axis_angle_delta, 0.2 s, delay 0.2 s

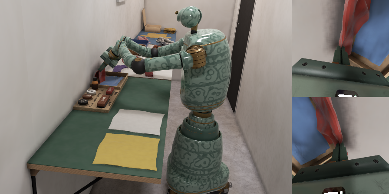R 698 -137 123, 64 2 -77, 77 0 64, 2. L 697 25 120, 64 0 -77, -77 0 -64, 2. Base. Camera 219 1847 674, 8 -93 -36, -99 -11 6

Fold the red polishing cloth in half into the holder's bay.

right position: -2.4 0.0 -0.6; rotation: -0.29 0.96 0.02 0.9; gripper: 0.2
left position: -2.5 0.0 -0.6; rotation: 0.11 0.99 -0.01 1.0; gripper: 0.0
base: 0.0 0.0 0.0
